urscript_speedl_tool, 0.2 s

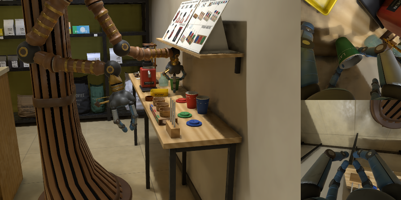R -114 509 1330, 23 96 -15, 58 -1 82, 25, tips 0 -22 179, 23 0 179, 0 23 179, -23 0 179. L 183 485 2321, 6 80 60, -100 0 9, 70, tips 0 44 177, 135 0 166, 1 -45 177, -134 0 167. Base. Camera 578, 0 27 96, 100 2 0

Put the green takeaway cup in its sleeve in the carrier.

speedl(in_tool([0.000, 0.000, 0.000, 0.00, 0.00, 0.00]), a=5) # right
rq_move(221) # right
set_thumb([0.000, 0.000, 0.000]) # right
set_index([0.000, 0.000, 0.000]) # right
set_middle([0.000, 0.000, 0.000]) # right
set_ring([0.000, 0.000, 0.000]) # right
speedl(in_tool([0.002, 0.005, -0.003, 0.00, 0.00, 0.00]), a=5) # left
rq_move(183) # left
set_thumb([0.000, 0.018, 0.013]) # left
set_index([-0.017, 0.000, 0.008]) # left
set_middle([-0.003, -0.026, 0.015]) # left
set_ring([0.011, 0.000, 0.010]) # left
set_base([0.000, 0.000, 0.00])
